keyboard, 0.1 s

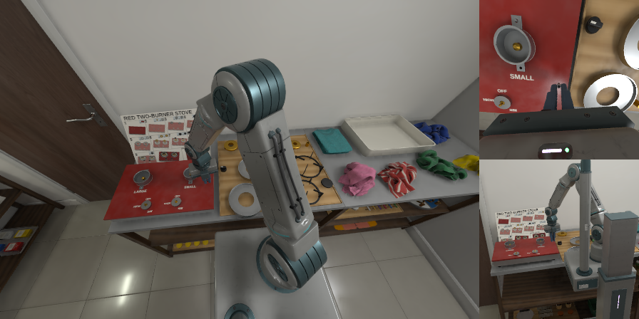R -150 636 393, 0 100 -1, 96 0 29, 8. Base. Camera 759, 0 78 63, 100 0 0

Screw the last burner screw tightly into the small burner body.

> a20 r2 w2 q3 x8
